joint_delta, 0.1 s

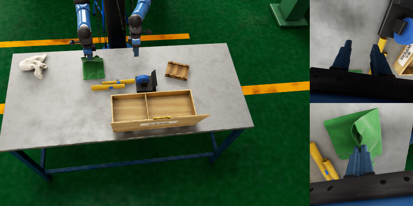R joints -1 4 102 0 -108 -87, 454 -207 972, -3 0 -100, -100 3 3, 3. L joints -21 4 107 -4 -101 -70, 473 79 1006, 20 -1 -98, 98 0 20, 40. Torso joints 836. Base. Camera 1534 -88 2312, -46 15 -88, 18 98 8

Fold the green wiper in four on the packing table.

R504550415503492497497 B500500500
